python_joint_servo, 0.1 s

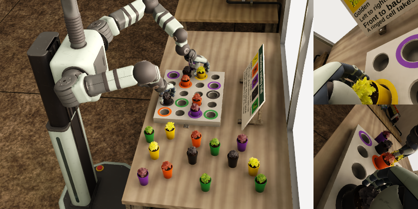R joints 105 -7 54 103 22 18 -52, 371 154 58, 0 0 -100, 39 92 0, 57, tips 12 4 105, 18 74 105, 3 74 105, -10 71 103. L joints 105 53 51 101 57 33 -8, 523 371 58, 0 0 -100, -79 -61 0, 57, tips 12 -4 104, 18 -74 105, 3 -74 105, -11 -70 103. Torso joints 744. Base. Camera 692 -1399 1370, -18 74 -65, 98 17 -8
right.servo_j([1.834, -0.121, 0.946, 1.805, 0.376, 0.310, -0.914])
right.gripper.move(0.057)
right.move_thumb(0.012, 0.004, 0.105)
right.move_index(0.018, 0.074, 0.105)
right.move_middle(0.003, 0.074, 0.105)
right.move_ring(-0.010, 0.071, 0.103)
left.servo_j([1.838, 0.921, 0.885, 1.756, 0.997, 0.574, -0.139])
left.gripper.move(0.057)
left.move_thumb(0.012, -0.004, 0.104)
left.move_index(0.018, -0.074, 0.105)
left.move_middle(0.003, -0.074, 0.105)
left.move_ring(-0.011, -0.070, 0.103)
torso.move(0.744)
base.move(0.000, 0.000, 0.000)

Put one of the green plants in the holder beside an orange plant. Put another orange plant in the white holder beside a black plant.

right.servo_j([1.892, -0.091, 0.975, 1.840, 0.402, 0.279, -0.881])
right.gripper.move(0.065)
right.move_thumb(0.012, 0.001, 0.105)
right.move_index(0.018, 0.078, 0.105)
right.move_middle(0.004, 0.079, 0.105)
right.move_ring(-0.010, 0.079, 0.103)
left.servo_j([1.895, 0.914, 0.901, 1.791, 1.056, 0.544, -0.123])
left.gripper.move(0.065)
left.move_thumb(0.012, 0.000, 0.104)
left.move_index(0.018, -0.078, 0.105)
left.move_middle(0.003, -0.078, 0.105)
left.move_ring(-0.011, -0.079, 0.103)
